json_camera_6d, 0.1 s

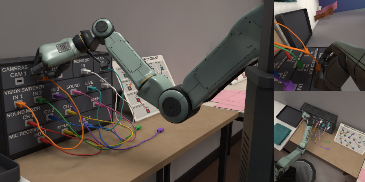R -318 -42 951, -62 58 54, -64 2 -76, 9, tips 19 36 128, 26 73 131, 8 55 75, -14 52 67. Base. Camera 1205, 0 -98 -22
{"arm": {"position": [-0.318, -0.042, 0.951], "rotation": [0.452, 0.817, -0.359, -0.645, 0.021, -0.764], "gripper": 0.009, "thumb": [0.019, 0.036, 0.128], "index": [0.026, 0.073, 0.131], "middle": [0.008, 0.055, 0.075], "ring": [-0.014, 0.052, 0.067]}, "base": [0.000, 0.000, 0.000]}

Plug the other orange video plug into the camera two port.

{"arm": {"position": [-0.316, -0.046, 0.949], "rotation": [0.453, 0.816, -0.360, -0.645, 0.021, -0.764], "gripper": 0.012, "thumb": [0.019, 0.032, 0.128], "index": [0.026, 0.076, 0.130], "middle": [0.008, 0.055, 0.075], "ring": [-0.014, 0.052, 0.067]}, "base": [0.000, 0.000, 0.000]}
